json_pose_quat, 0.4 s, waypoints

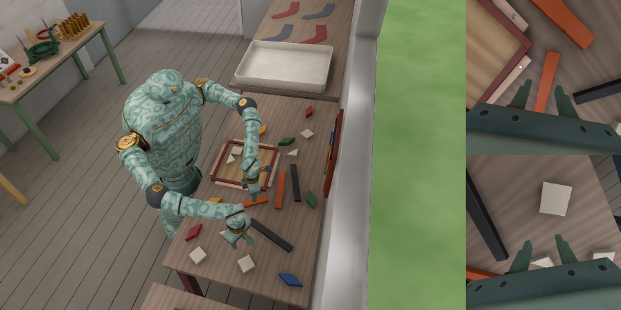R 663 -244 58, 0 -1 -100, -9 -100 1, 47. L 581 -24 61, -1 1 -100, 76 -65 -1, 47. Base. Camera 1086 -679 1242, -45 50 -74, 80 59 -9
{"right": {"position": [0.663, -0.244, 0.058], "rotation": [0.004, 0.999, -0.045, 0.000], "gripper": 0.047}, "left": {"position": [0.581, -0.024, 0.061], "rotation": [0.006, -0.909, -0.417, 0.001], "gripper": 0.047}, "base": [0.000, 0.000, 0.000]}

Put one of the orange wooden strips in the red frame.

{"right": {"position": [0.663, -0.243, 0.058], "rotation": [0.004, 0.999, -0.044, 0.001]}, "left": {"position": [0.584, -0.030, 0.059], "rotation": [0.005, -0.907, -0.422, -0.002]}, "base": [0.000, 0.000, -0.001]}
